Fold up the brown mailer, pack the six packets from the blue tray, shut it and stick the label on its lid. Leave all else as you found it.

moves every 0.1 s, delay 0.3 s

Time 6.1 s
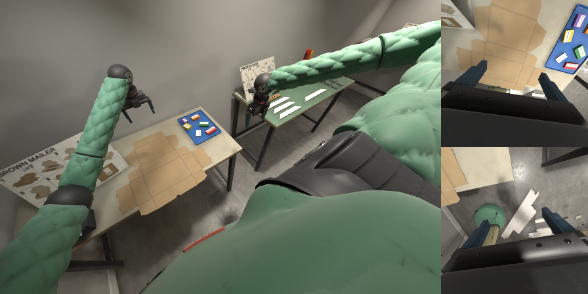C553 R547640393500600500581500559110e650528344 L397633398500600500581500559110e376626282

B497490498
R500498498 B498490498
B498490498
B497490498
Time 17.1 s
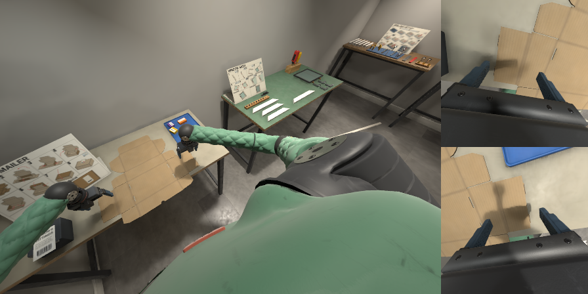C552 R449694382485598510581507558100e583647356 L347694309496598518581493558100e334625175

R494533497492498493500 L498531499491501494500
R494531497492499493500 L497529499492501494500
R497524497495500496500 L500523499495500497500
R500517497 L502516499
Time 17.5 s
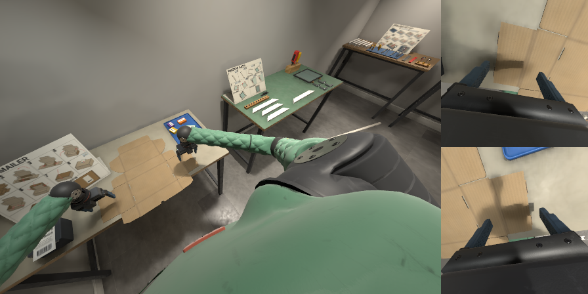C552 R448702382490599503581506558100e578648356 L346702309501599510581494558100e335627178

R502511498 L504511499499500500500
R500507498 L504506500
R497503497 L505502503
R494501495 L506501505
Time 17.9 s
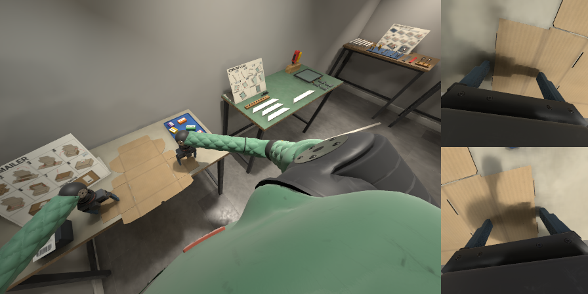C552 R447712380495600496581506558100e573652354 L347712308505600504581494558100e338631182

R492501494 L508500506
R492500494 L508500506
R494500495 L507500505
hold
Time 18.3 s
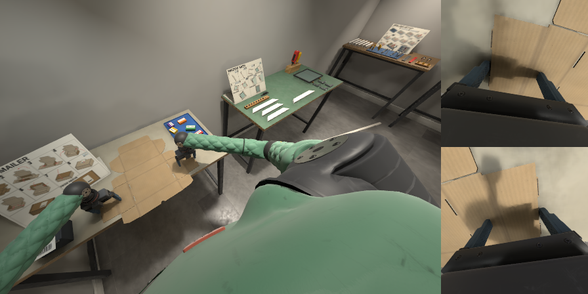C552 R445713380496600497581505558101e570653354 L348713310504600503581495558100e338633184

hold
L507499503
R496499495498499503506 L507498503502500498506
R497496496 L508495504
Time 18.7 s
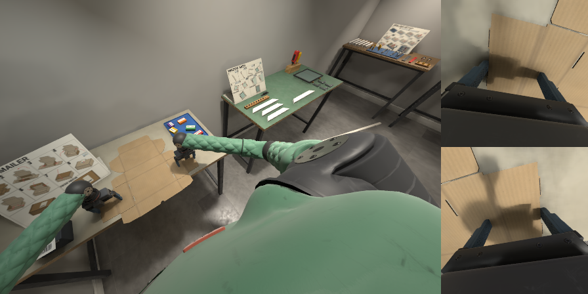C552 R444714380497600498582503558104e569653354 L348713310503600501581497559103e338633186

R498492497 L508492505e499499506
R498487497 L510487506
R498484496 L511484506
R497483495 L513483507
R495484493 L514483508
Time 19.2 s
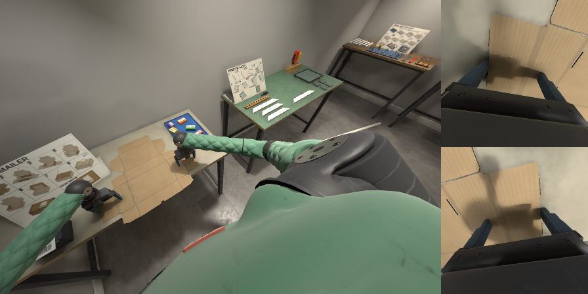C552 R445712380497600498581504558103e570653354 L349712310503600502581497559103e338632185

R492484492 L515483509
R492487492 L513487508
R501505499e499500501 L503506500503501497500
R511523507498500503500 L493525493503501496500
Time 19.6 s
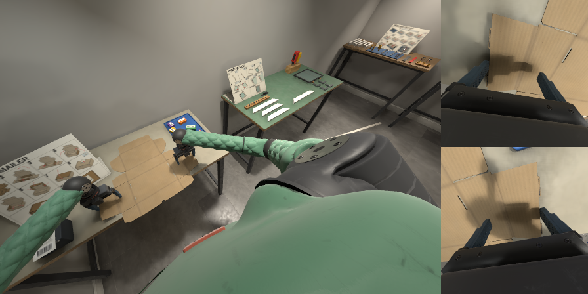C552 R444706380497600498581504558103e570651355 L350706312502600501581497559103e337631187

R512527507 L492528492
R507520504499500502500 L496520495502500498500
R502511500499500501500 L501510499
R497500496499500502500 L506499503502500499500
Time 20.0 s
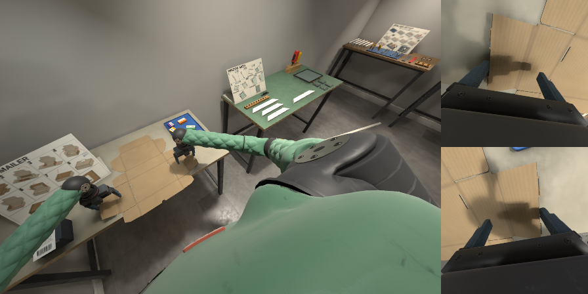C552 R445707381496600497581505558101e572651356 L350707312504600503581495558100e337631186

R495489494497500504500 L508488504503500496500
R493477493495500507500 L508477505505500494500
R490470491494500509500 L512471508507500492500
R487470488493500510500 L516470510507500490500
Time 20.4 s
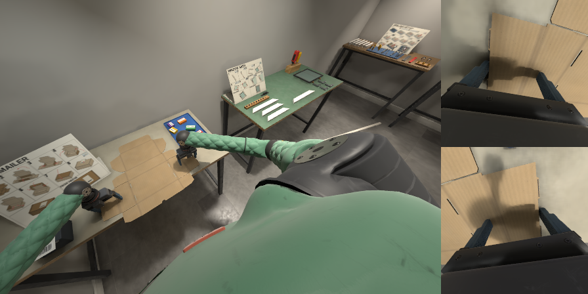C552 R446713381494600495581508558101e573652354 L350713311506600505581492558100e338633184

R481474484494500508500 L521474514505500492500e499500508
R477478482496500505500 L524478516504500495500
R477484483 L524483517
R478489483 L524489517
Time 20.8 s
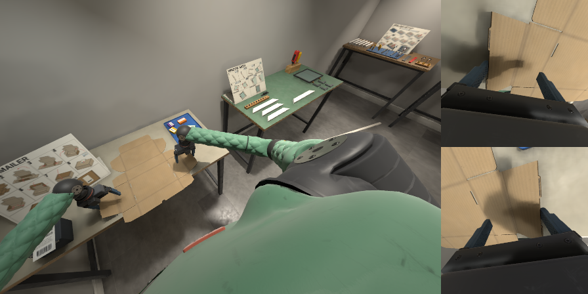C552 R443702378483598488580520557101e575651354 L353702314517598512579479557100e337631182

R481495485501499500500 L521495515499500501500
R486498488501499499500 L516498511499500502500
R500499498500500500500 L503499500500500500500
R516500510499500502500 L487500488502500498500
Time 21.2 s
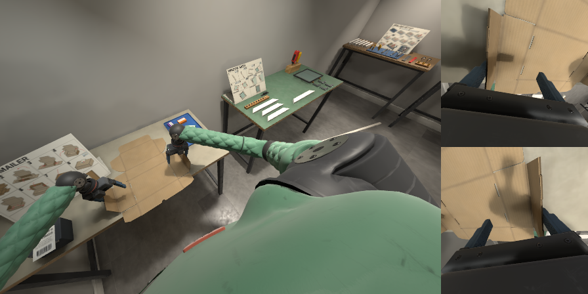C552 R433695371480597485579525556101e568653354 L363695321521597515578474557100e338632187

R525504516 L478504481
R528511518 L475511479500500500500
R530518521504500495500 L473517479496500506500
R529520521508500489500 L473519479492500511500
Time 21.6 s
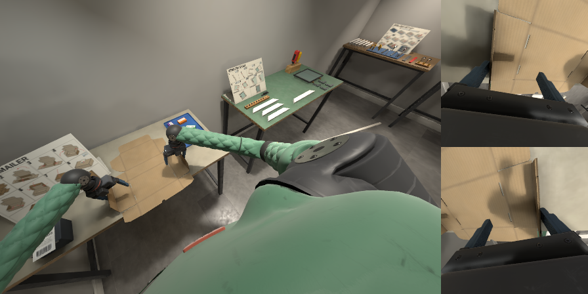C552 R433695371480597486579524557100e568653353 L363695321520597515578475557100e338632187

R519506515507500490500 L482505486492500510500
R509486508505500495500 L491487493496500507500
R500464503508499501500 L501464497503501507500
R493451501511496505500e499486514 L512451498509504509500e491483489
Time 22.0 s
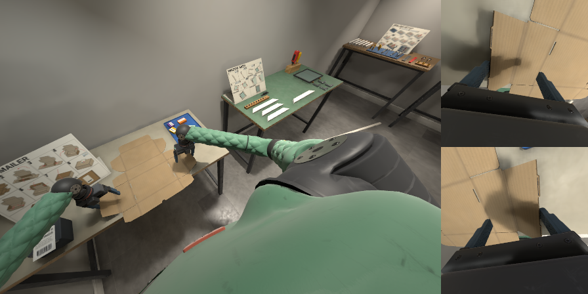C552 R445702380487599491580516558100e575651355 L351702312513599510580484558099e336630182

R482462500510484504500 L529462501507515508500
R471481500507473501500 L544482505502527507500
R465496502505468498500 L549496510499532507500
R464500503505466496500 L550501511498534507500
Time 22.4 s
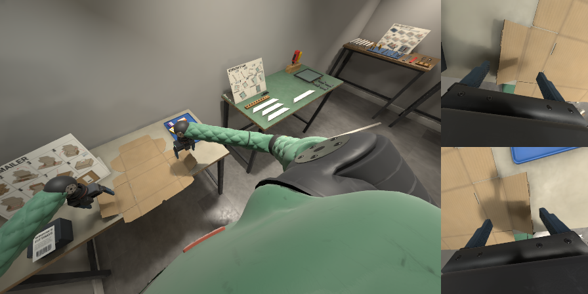C552 R446690381488599503579508561100e577646358 L351690310501599513583492555099e334624177

R465501501505466496500 L551502510498535507500
R467500500505466496500 L552501508498534507500
R468499499505466496500 L553501507497534507500e503506537
R467499500505466497500 L554501508497534507500e504505541
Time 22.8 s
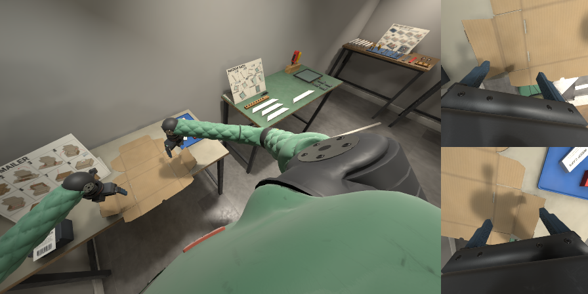C552 R431686383488599506543499590100e563641367 L370686314497599514599502514099e333625186

R468501500505467497500 L550501509498533506500
R467504500505467496500 L552503509497534506500
R467515501503468495500 L550512510496532505500
R470527501500471495500 L546522512496528503500
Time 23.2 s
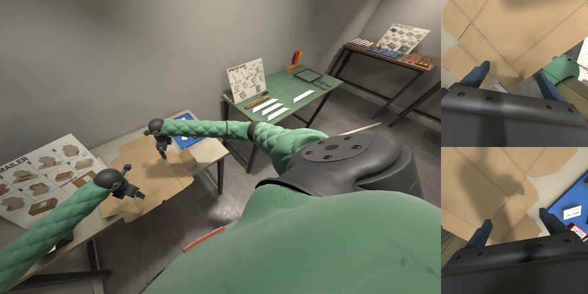C552 R416687383491599508493491599100e548635372 L393687316493599513592512463099e335628199

R482537500497482495500 L535533511495518500500
R495540499495493495500 L521537509494507497500
R500534499495498496500 L513532506495502496500
R501524498497500498500 L508524504497500497500
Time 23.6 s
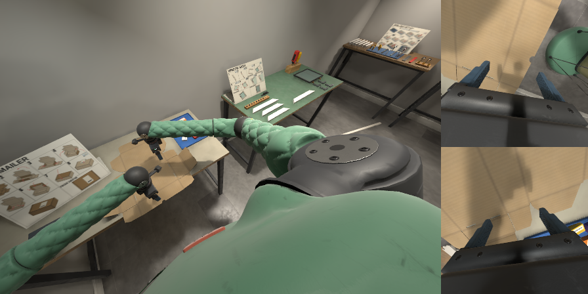C552 R401694384494600508447490584100e531631374 L414693321492599512563515424099e340632217

R502512499 L504512502
R501503498499500500500
hold
hold
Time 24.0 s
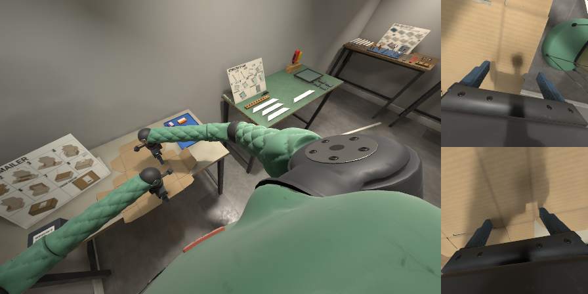C552 R400709384500600501441499581100e525635370 L421708324496600505558506419099e346638222

R501499500
hold
R501503500 L500503500502500502500
R501511500500501500500 L500510500506500505500e501502500
R501513499 L500513500508500506500
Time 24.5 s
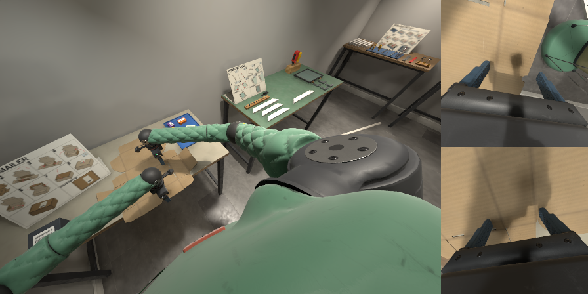C552 R400710384500600500441500581100e525636370 L421709324497600505558506419099e347638222

R501509499 L499511501508500506500
R501509499 L498507504505501504500
L496504506
R502509498 L495501507501500500500
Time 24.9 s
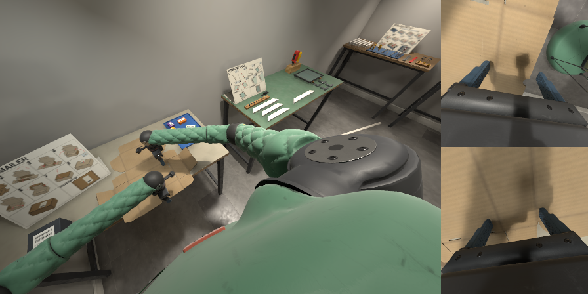C552 R400713384500600500442500582100e524637369 L421712325491599512558515420099e347639221

L495499506
L497499504
hold
hold
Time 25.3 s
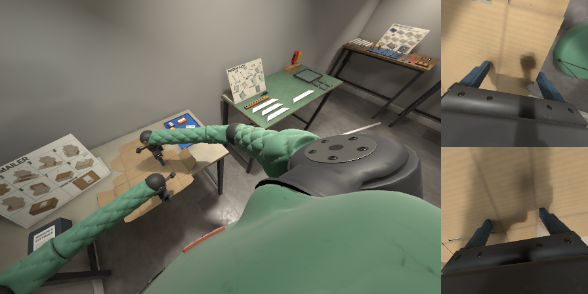C552 R399713385500600500442500582100e523637370 L418715328488598517557521420099e347640222

L499495501
L499492501
R501508499 L499488500
L499486501
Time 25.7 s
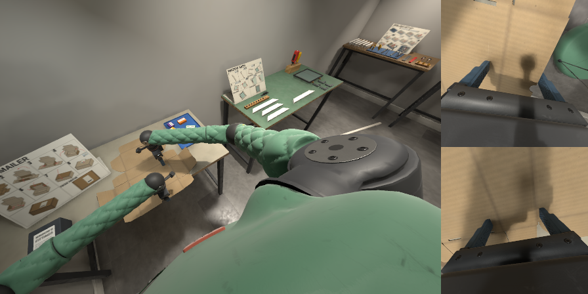C552 R399713385500600500442500582100e523637370 L418715329488598517557520420100e347640223

L498486502498500499500
L498485503497500498500
L497482505501500501500
L496481507506500504500
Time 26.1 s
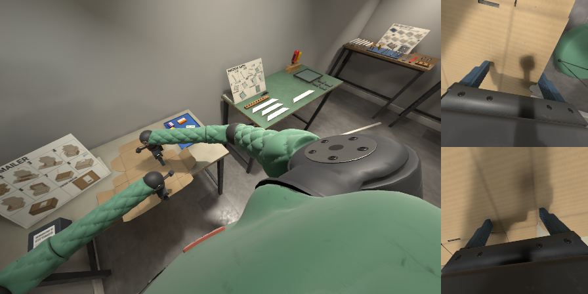C552 R399713385500600500442501582099e523637370 L417711329488598517557521420100e346638223

L494478509509499507500
L492476511510499508500
L489478516508500505500
L486481521
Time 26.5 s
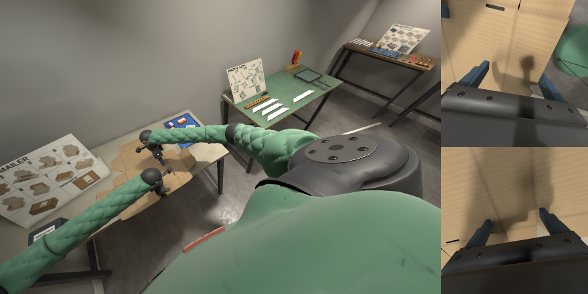C552 R399713385501600499442501582099e522637370 L417705330488598518556522420102e344636224

R502508498 L483485525e495488515
Re496500499 L482490525501499501500
L481495527
L482502525501500501500
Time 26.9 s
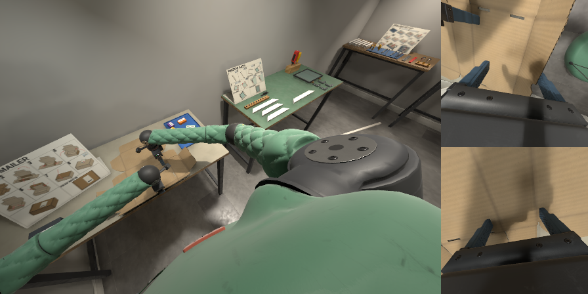C552 R399713385500600500442500582100e522637370 L412696336481594527554533423100e342633225

L483508523503500502500
L485512520505500503500
L489513515506500504500
L493511509505500504500
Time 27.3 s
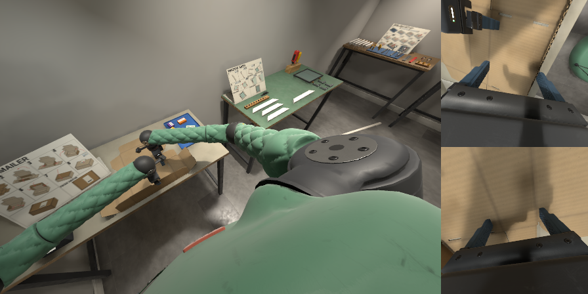C552 R399713385500600500442500582100e523636370 L405695346481594527555533423100e342630230

L499498501501500501500
L504486495498500499500
L509473488497500498500
L512465484496500497500
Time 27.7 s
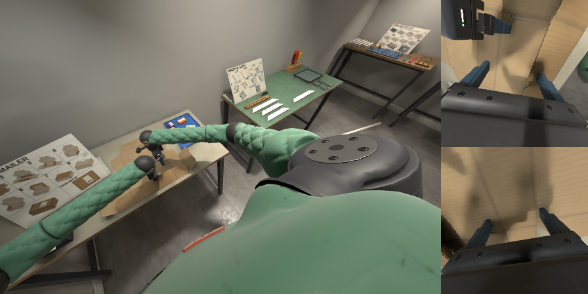C552 R399713385500600500443500582100e523636370 L401699353477592532553539425100e343631232

L511470485497500498500e493489502
L508479489498500499500
L504489495
L502495499499500499500
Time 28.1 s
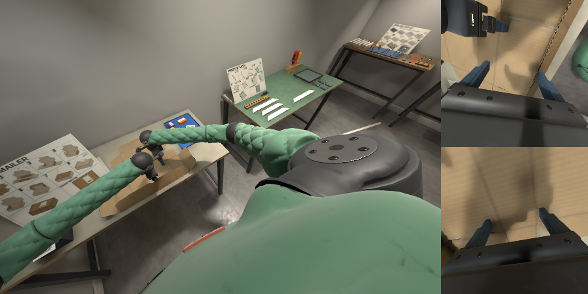C552 R399713385500600500442500582100e523636370 L404690348481594527555533423099e341628231

hold
hold
hold
L497500489502492498460
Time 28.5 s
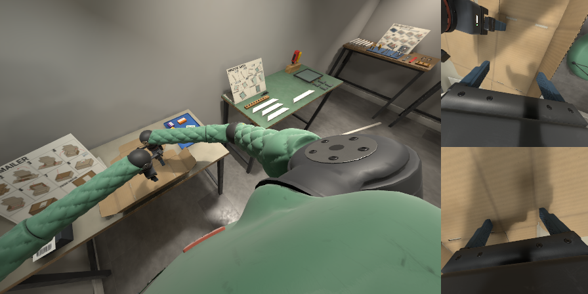C552 R399713385500600500442500582100e523636370 L406684345482595525555531422099e340626231

L493501478504482496460
L490502467506474493460
L488502461507468492500
L486503458507466491460
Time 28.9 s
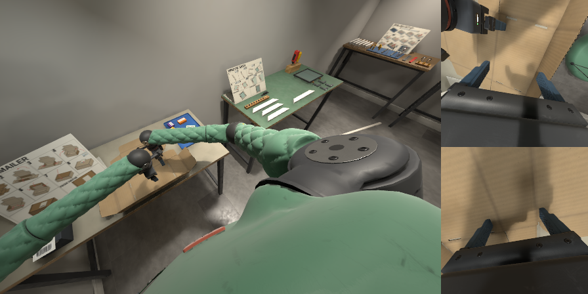C552 R399713385500600500443500582100e523636370 L405684344482595525559531425099e340627229

L486504458508465491460
L486504458508464491460e504510448
L487503459507466491460e504507451
L487503458507465491477e506506449
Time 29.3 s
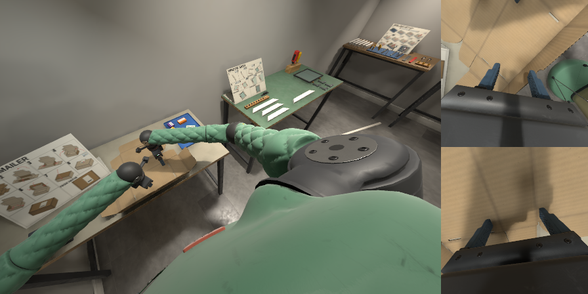C552 R399713385500600500442500582100e523636370 L400685329482595526588527462059e340634210

L486505457508465491500e508505448
L483512459508467492500e508500448
L478522460507469492500
L474535471504480495500
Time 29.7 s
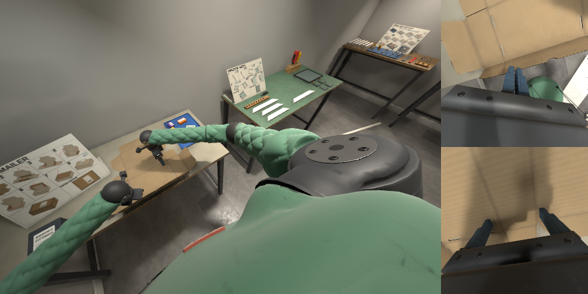C552 R399713385500600500442500582100e523636370 L393687310481594527598515516004e341637186

L472544484501491498500
L474534505
L478517524
L483502535e498508530
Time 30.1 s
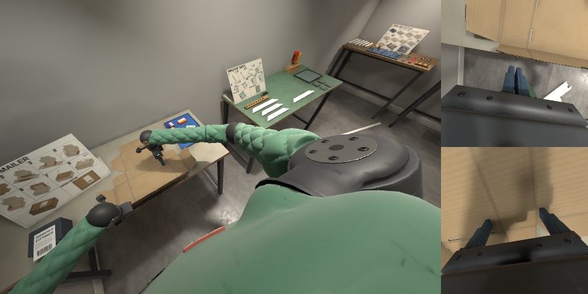C552 R399714386500600500442500582100e523636371 L383697295480594528583501556004e345636164

L488493537e497507534
L497491538e501511536
L508494537e506516538
L519498534500500500500e510518539
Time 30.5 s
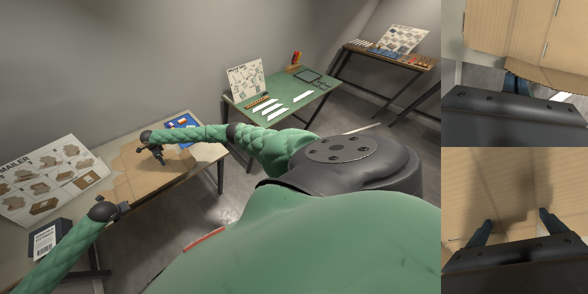C552 R399714386500600500442500582100e523636371 L373707303480594528582500558003e345639169

L527502529499500499500e512518537
L532504519497500498500
L531506509497500498500
L526505503498500498500
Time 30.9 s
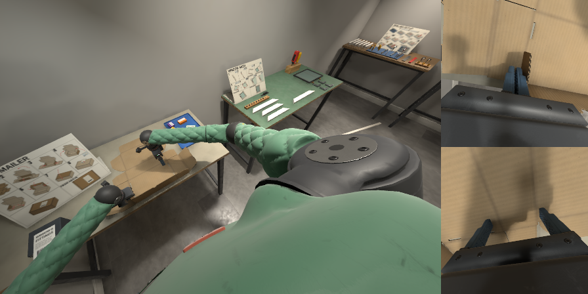C552 R399713386500600500442500582100e523636371 L375705318481594527582500558003e348644183

L519502501498500499500
L504489506
L491475512
L483463513499500499500
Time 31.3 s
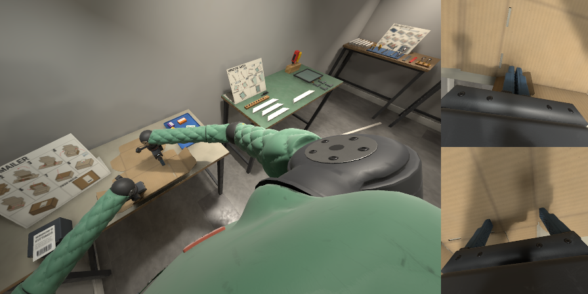C552 R399713385500600500442500582100e523636370 L387708323483596524582500558003e353650192

L482459511498500498500e485484516
L484464508498500498500
L486471507498500499500
L493483505
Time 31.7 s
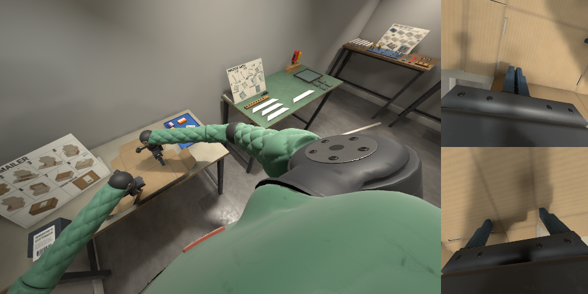C552 R399713385500600500442500582100e523636370 L385699327484596522582500558004e351648197

hold
L501499500
hold
hold
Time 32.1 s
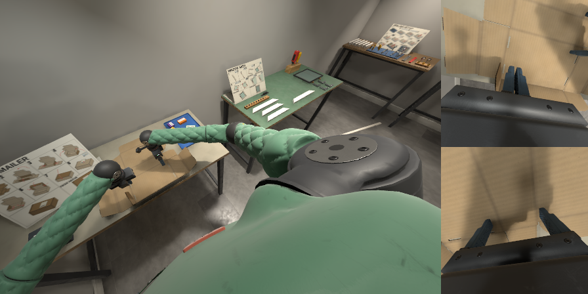C552 R399713385500600500442500582100e523636370 L379687330486597520582500558004e347643200

hold
R502495500502502501500 L493500504500500499540
R502483502503506503500 L485500509499500498540
R503477506502517504500 L477500513498500498540
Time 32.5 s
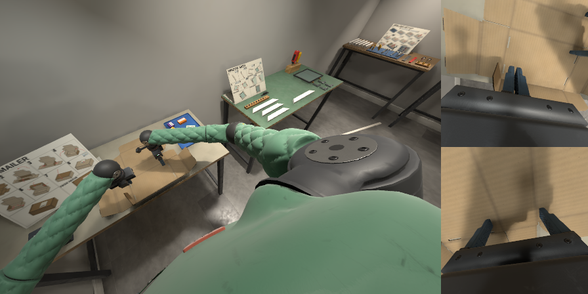C552 R399713385500600500442500582100e523636370 L379687330486597520582500558004e347643200

R508480508500528504500 L473501516498500497540
R511488508499533504500 L471502516498500497540
R511492508498534503500 L469501517498500497540
R510494508498533503500 L469502517498500497531e496492521
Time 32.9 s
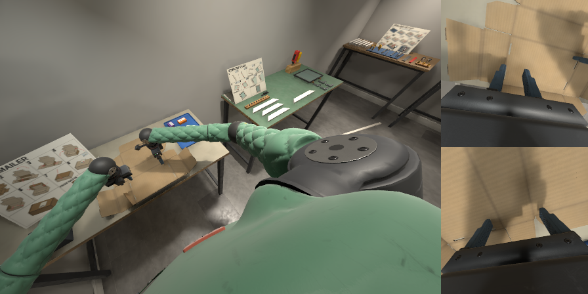C552 R400708386497600503454496588100e527636370 L373687334488598518582499558044e346642202

R510495509498533503500 L469503517498500497500
R511497508498535503500 L468503518498500496500
R510496508498535503500 L471506517498500496500
R511496508498534503500e502509492 L478517512497500497500
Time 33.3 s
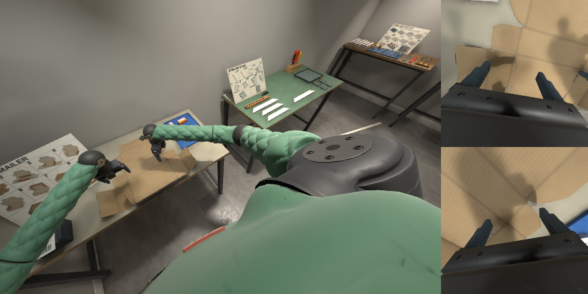C552 R404704389494600503502497600100e533640368 L359689341493599515582497558100e344639208

R511497508497533502500 L488527506496500497500
R510500508497531501500 L495530503496500497500
R508505507496527500500 L499529500496500497500
R506511504495517498500 L501523499497500498500
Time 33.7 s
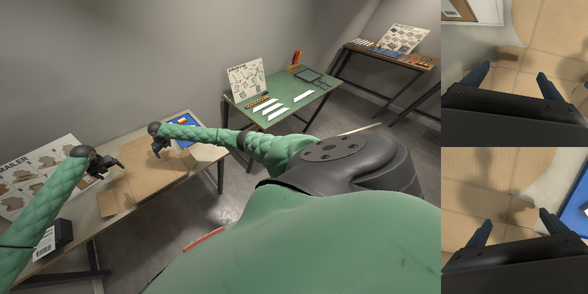C552 R409703393491600504552501586100e538645363 L347694348499599511581494558100e345637215

R503515501494507496500 L501515500498501499500
R501511499496502497500 L501508499
hold
R502498499500500500500
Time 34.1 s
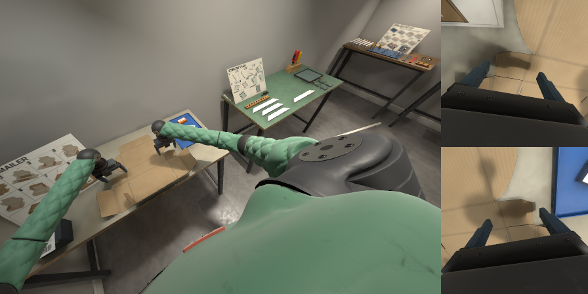C552 R412705396492600501580506559100e538649359 L345706349504600505581494558100e348640220

R502498499
hold
hold
R500499500
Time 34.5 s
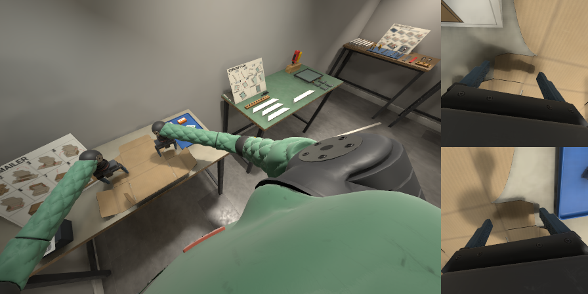C552 R412708396495600497582506557100e536650359 L346709349505600504582494557100e349641220

hold
hold
hold
R501506498 L501506500
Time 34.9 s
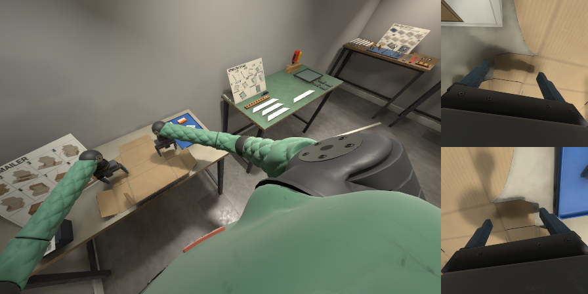C552 R412709396495600497582506557100e536650359 L346709349504600504582494557100e349641220

R500513497500501500500 L501512501
R500513497 L502512501
R499507498 L502507501500500500500
R497502497 L505503502
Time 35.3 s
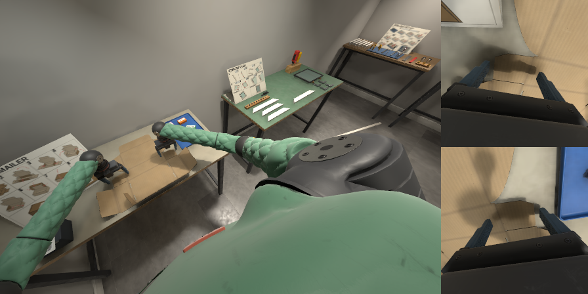C552 R412711396495600497582506557100e535650359 L346711349504600504582494557100e349641221

R494502495 L508502504
R492502493 L509502505
R493501494 L508501505
R494501495 L507501504
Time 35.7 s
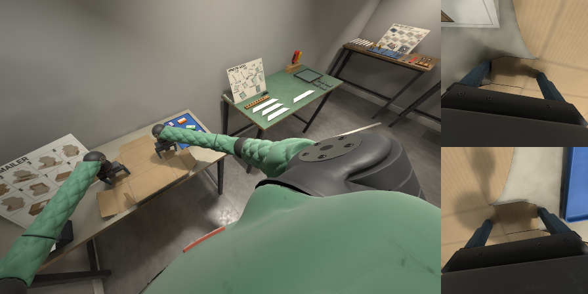C552 R411713395496600498582504557101e534651358 L346713351504600503582495557101e350642223

R494500495 L507500504
R495496495 L507496504
R495492495498499503507 L507492503502501497500
R495486494 L508486504502501497506e499496507
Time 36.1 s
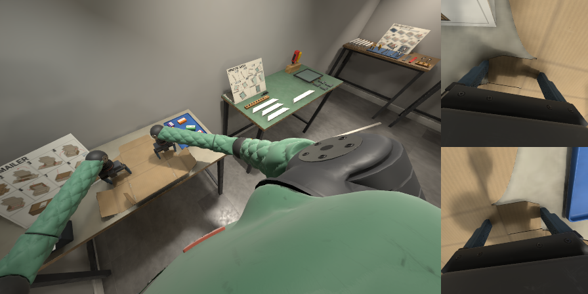C552 R410714395498600499583503556104e532651358 L347713351502600502582497558103e351642224

R494481492 L510481504
R492478490 L512477506
R491481491 L513481506
R498498496 L505498502
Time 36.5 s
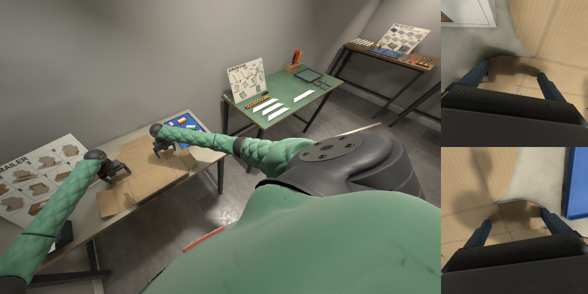C552 R410710394497600498582503557104e533651357 L347710351503600502582496557103e350641223

R507517503497500504500e502502498 L496517495
R509524505 L494524494502500497500
R506519503 L497519496
R501509499499500501500 L501508499501500499500
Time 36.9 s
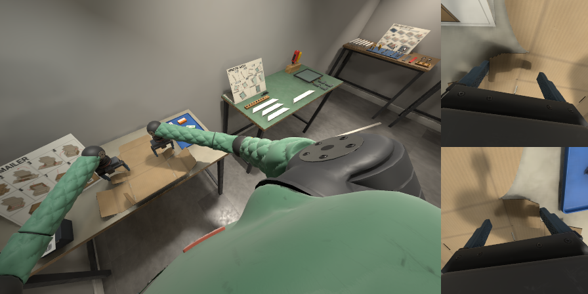C552 R409707394497600498582504557103e531650359 L347706352503600502582496557101e348640224

R498499496 L505498502502500498500
R497499496499500502500 L508489504503500496500
L509478505504500494500
L513471507506500491500
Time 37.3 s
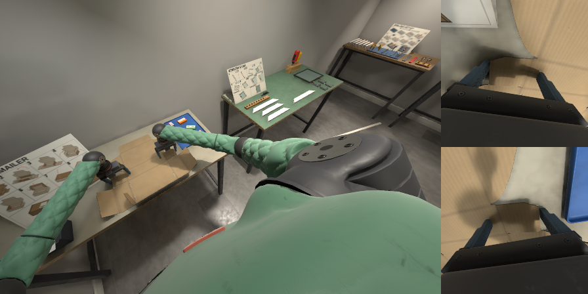C552 R410713395494600496582507557101e534651357 L347713351506600504582493557100e350642222

L516470510507500490500
L523472515506501492500
R499500498 L528476519
L533483522501500499500e508500527
